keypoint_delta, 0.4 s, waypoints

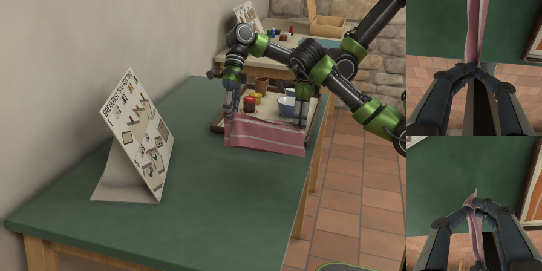R 103 530 1361, 0 100 0, 32 0 95, 0, tips 0 -8 146, 12 5 147, -12 5 147. L 312 529 1290, 0 100 0, 32 0 95, 0, tips 0 7 146, 12 -5 146, -12 -5 147. Base. Camera 696, 1 41 91, 100 -4 0

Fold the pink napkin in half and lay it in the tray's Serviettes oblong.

R499499500t500514493i500489495m500488495 L500499500500501500500501500t500487494i500509496m500509496 B500500500
